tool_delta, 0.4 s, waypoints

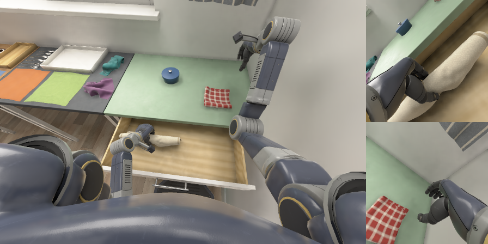R 276 364 535, 2 99 14, 12 -14 98, 60, tips 15 9 124, 21 84 125, 4 84 125, -13 84 122, -27 87 109. L -182 657 283, 4 99 12, -30 13 -95, 37, tips 20 -4 124, 19 -57 127, 3 -54 127, -13 -52 122, -28 -101 104. Base. Head 7 60. Camera 1396, 0 87 50, 100 0 0

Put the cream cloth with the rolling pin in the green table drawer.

R500500500t500500500i500500500m500500500r500500500l500500500 L497494531500500500485t497460493i501524490m502514493r501505498l500500500 B500500500 E497499
